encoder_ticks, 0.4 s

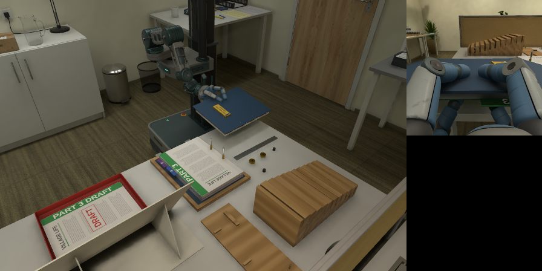R joints -17 -74 65 96 -20 -74 116, 168 684 858, -9 99 6, 70 11 -71, 32, tips 0 -21 156, 21 0 156, 0 30 156, -30 0 156. Torso joints 509. Base. Camera 957 1709 1597, -44 -67 -59, -83 55 -1
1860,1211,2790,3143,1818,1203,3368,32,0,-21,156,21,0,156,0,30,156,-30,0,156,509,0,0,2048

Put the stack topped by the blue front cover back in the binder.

1867,1200,2801,3129,1813,1185,3362,17,0,8,137,-23,2,120,0,-17,124,16,2,124,510,0,0,2048
